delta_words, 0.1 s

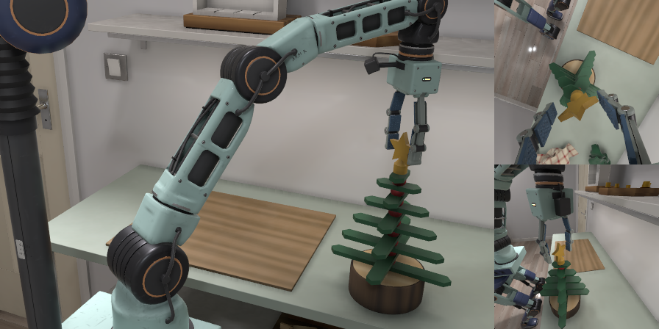R 320 395 1069, 0 100 1, -26 -1 97, 78. Base. Camera 746, 1 38 93, 100 -2 0

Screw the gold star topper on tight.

R right 1 ccw 28
